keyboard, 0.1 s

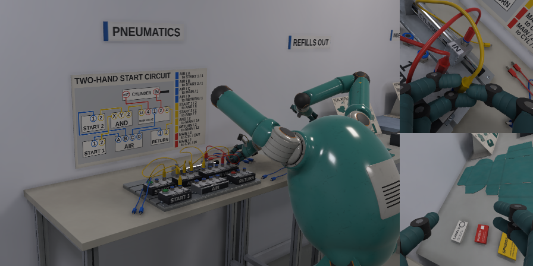R 532 413 2127, 27 45 85, 82 35 -45, 71, tips 0 -45 144, 12 43 145, -12 43 145. L 140 562 1856, -76 53 38, 18 -39 90, 0, tips 0 8 129, 12 -13 131, -12 5 128. Base. Camera 1489, 0 24 97, 100 -2 0

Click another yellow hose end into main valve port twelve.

L> f3
